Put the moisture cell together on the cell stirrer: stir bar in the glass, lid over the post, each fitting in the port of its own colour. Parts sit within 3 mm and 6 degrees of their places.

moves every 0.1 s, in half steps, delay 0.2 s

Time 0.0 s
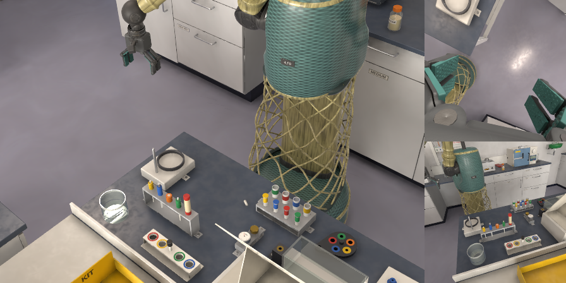C542 R421809701499600500413500550112e523693729

hold
B505500503
B516500512
R499502496 B530501524
R499504488 B543501534
B552502539
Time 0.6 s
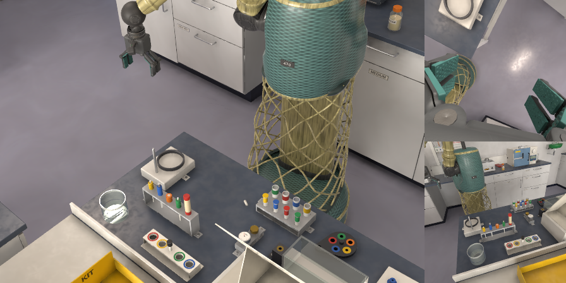C542 R421809694499600499412500548112e522693725

B554502541
R503498500 B552502539
B544501533
B531501523
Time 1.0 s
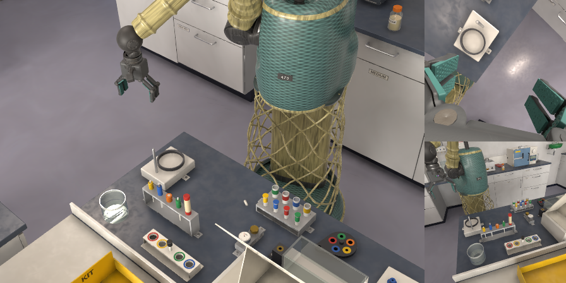C542 R423810653499600500407500537112e520693699

R500496507 B516500513
R501496512
hold
hold
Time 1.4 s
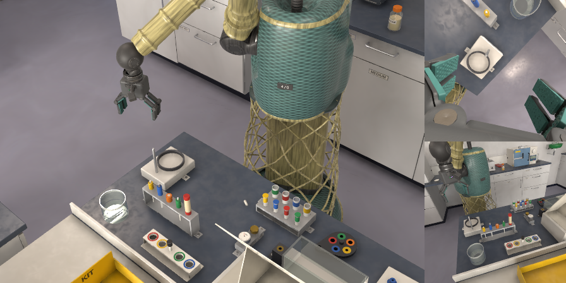C542 R425810633499600500405499531112e519693682

hold
R500500497
hold
hold
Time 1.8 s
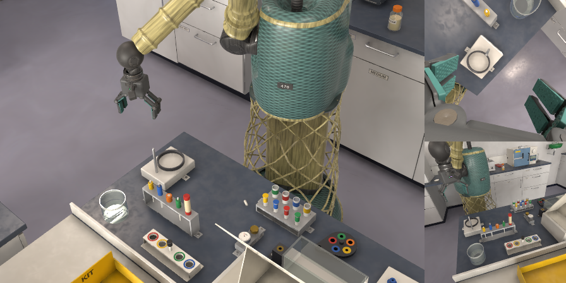C542 R425810634499600500405500531112e519693682

hold
hold
R492516486
R485532472500498500500
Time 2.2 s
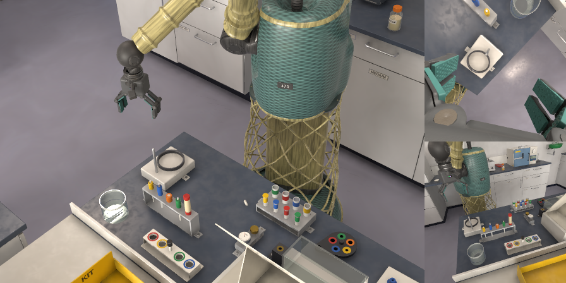C542 R425809634499600500405500531112e519693682

R475552454500496500500
R467564443500492500500
R463572438500490500500e439542442
R465572437500490500500e441546441
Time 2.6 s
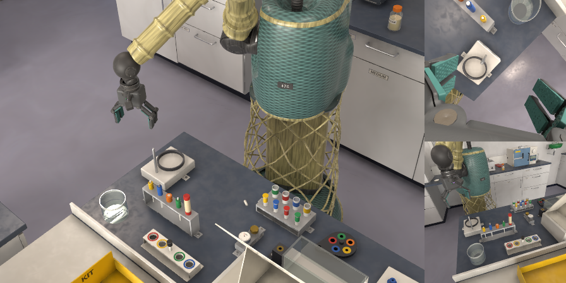C542 R421818627500600500404500529112e513696677

R465572437500490500500e442548446
R464572435498490501500e441550448
R464572435498490501500e442554450
R465572437498490501500e444558452
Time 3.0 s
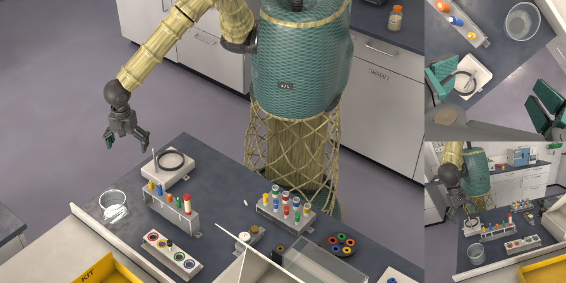C542 R413833613500600501402500522112e500706664

R465572437498490501500e445560453
R463572438498490501500e446564455
R468572444498492501500e453564458
R474572453498494501500e459562463
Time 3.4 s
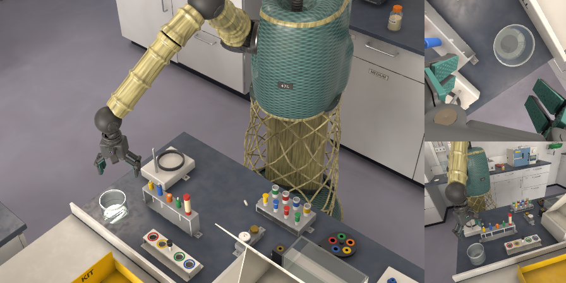C542 R404851598500600501401500514112e485722651

R482558468498496501500e470546475
R492540486e482528486
R499518496e491512494
Re497502500
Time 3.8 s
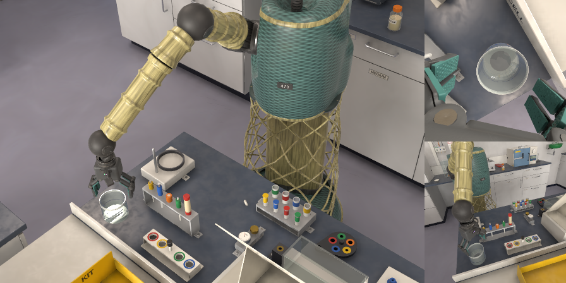C542 R400864590500600501401500510112e478733645

hold
hold
R489512498
R482526498
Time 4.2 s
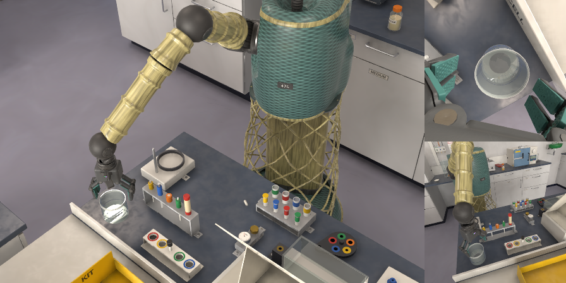C542 R400865590500600500401500511112e478733645

R484538499
R494540499
R501532502
R503520500e497512492
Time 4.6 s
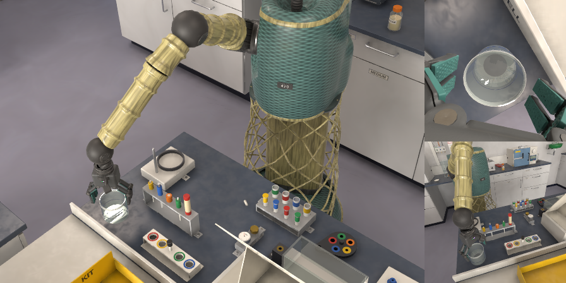C542 R397871590500600501401500510112e474737643

R501510502e499506496
Re500502500
hold
R502498499500500500460
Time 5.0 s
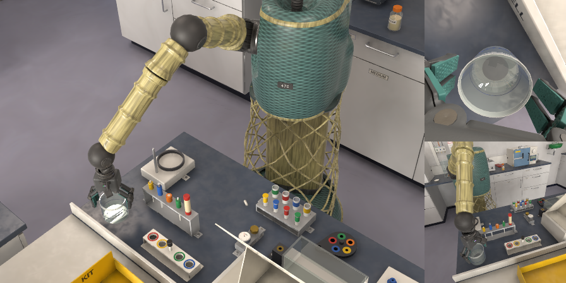C542 R397875590500600500401500510112e473740642

R502498499500500500460
R500500500500498500460
R501500502500500500471
hold
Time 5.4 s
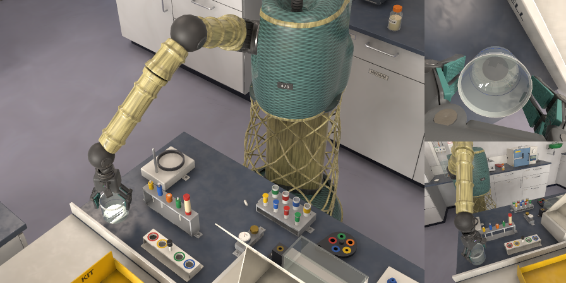C542 R397875590500600500400500510091e473740642

hold
hold
hold
R500476500
R500448500
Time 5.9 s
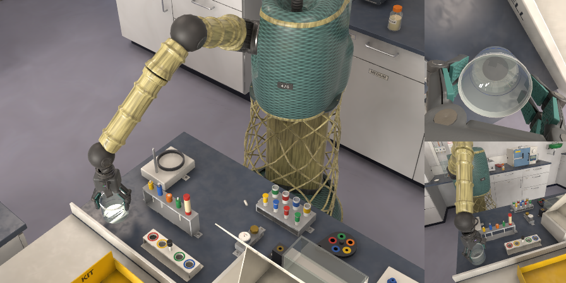C542 R397875590500600500401500510090e473740642

R500414500e524456520
R504394502e532450524
R509392506500498500500e534444530
R517402517e536442533
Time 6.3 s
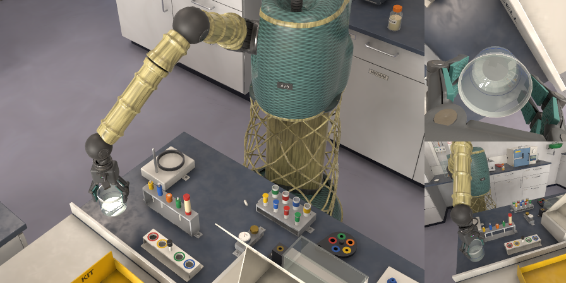C542 R397862590500600500401500511090e475734645

R533420540500496500500e543434540
R554438562500492500500e552430549
R568452575500490500500e555430554
R570460578500490500500e555434557
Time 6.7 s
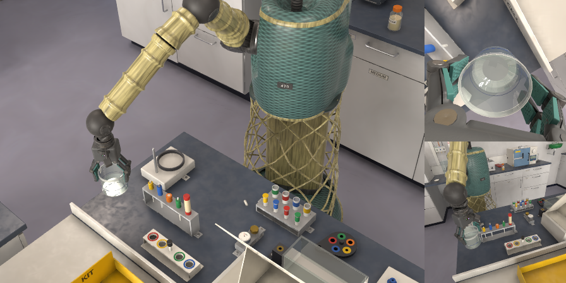C542 R404842598500600500400500507090e487717655

R570464581502490499500e553438558
R570466581502490499500e553442561
R570466581502490499500e554446562
R571466582502490499500e555450564
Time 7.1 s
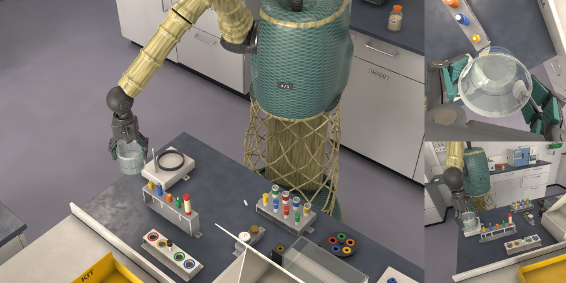C542 R417835613499600499400499500090e496706665

R570466581502490499500e558454567
R570468578502492499500e559458569
R567474577502492499500e558462567
R564484572502494499500e550468560
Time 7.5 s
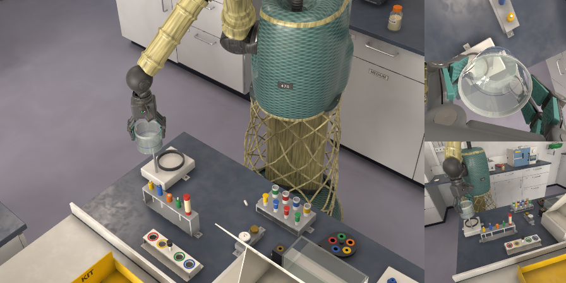C542 R434828633500600500400500493090e511692683

R547510552502496499500e524484534
R526540530e496500501
R510574510e462514471
R501596502e439524452
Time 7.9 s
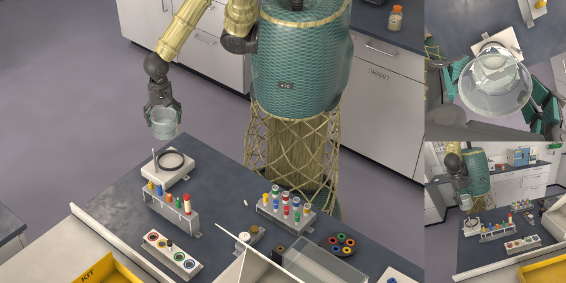C542 R444830645500600500401500489090e517689691

R501602502e429530448
R501596502e429532452
R503572500e445528463
R503548500e461520476
